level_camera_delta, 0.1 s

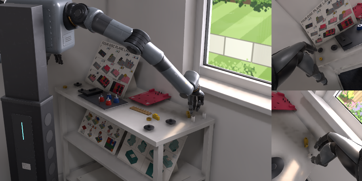R 300 779 1861, -1 100 0, 52 1 86, 31, tips 17 23 123, 26 70 125, 6 70 124, -13 40 67. L -494 655 2254, 0 100 0, -63 0 -77, 96, tips 17 13 122, 29 -106 123, 6 -107 125, -18 -107 121. Base. Camera 849, 0 34 94, 100 0 0

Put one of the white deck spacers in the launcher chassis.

R500505499500500500501t500500500i500500500m500500500r500500499 L501500500t500500500i500500500m500500500r500500500
